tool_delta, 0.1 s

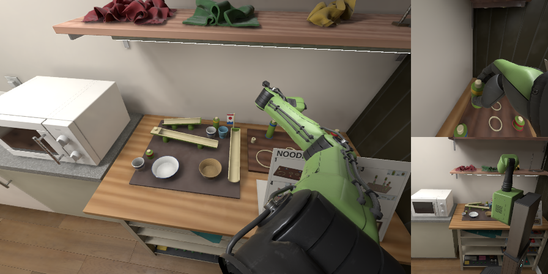R 394 465 646, 35 79 51, 94 -30 -18, 30, tips 14 24 124, 24 68 125, 6 68 125, -11 43 56. Base. Head -40 45. Camera 693, 0 70 71, 100 0 0

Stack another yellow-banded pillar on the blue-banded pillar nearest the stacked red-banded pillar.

R499546526496498506485t502520495i499490497m499492497r500500500 B500500500
